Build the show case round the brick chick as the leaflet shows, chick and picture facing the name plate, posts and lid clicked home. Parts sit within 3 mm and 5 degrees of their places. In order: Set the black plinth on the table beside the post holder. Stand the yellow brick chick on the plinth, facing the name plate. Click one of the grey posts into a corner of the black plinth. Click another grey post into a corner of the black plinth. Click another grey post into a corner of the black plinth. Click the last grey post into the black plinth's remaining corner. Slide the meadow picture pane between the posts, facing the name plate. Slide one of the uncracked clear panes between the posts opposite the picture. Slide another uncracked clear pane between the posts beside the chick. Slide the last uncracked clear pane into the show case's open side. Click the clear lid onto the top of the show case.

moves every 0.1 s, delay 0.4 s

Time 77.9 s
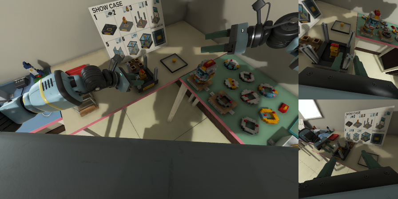C560 R552571356416541536539500592080e632546267 L491610341571555544554498416034e388585274 E503560

Le521526485
L501501499e524526485
Le520519489
hold
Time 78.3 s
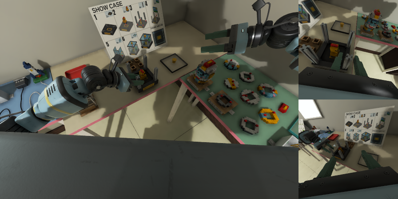C560 R552571356416541536539500592080e632546267 L491609341571555544554499416034e395597268 E503560

hold
hold
L500491500
L499481500500500500487
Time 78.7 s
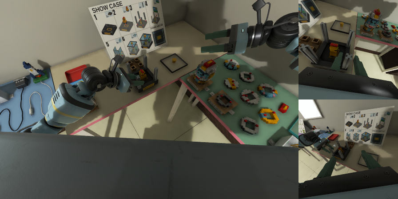C560 R552571356416541536539500592080e632546267 L491610341571555545554499416034e402605263 E503560

L495470500
L489465500
L473476499499501501500
L457491498
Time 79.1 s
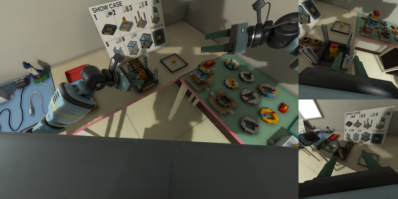C560 R552571356416541536539500592080e632546266 L491606341571555545554499416034e402604265 E503560

L449498498
L449499498500500501500
L449500498e470486477
L450500498500501501500
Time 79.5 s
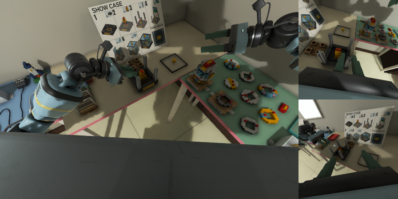C560 R552571356416541536539500592080e632546266 L479596340570556544554499416021e393598265 E503560

L450500498
L450500498
L450503498500500501500
L450505498
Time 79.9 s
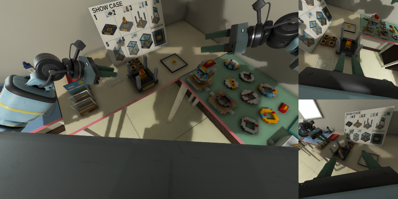C560 R552571356416541536539500592080e632546267 L457596339570557543553499415021e379592255 E503560

L451507498499501501500
L451510498e491493484
L455512498
L461512498500500501500
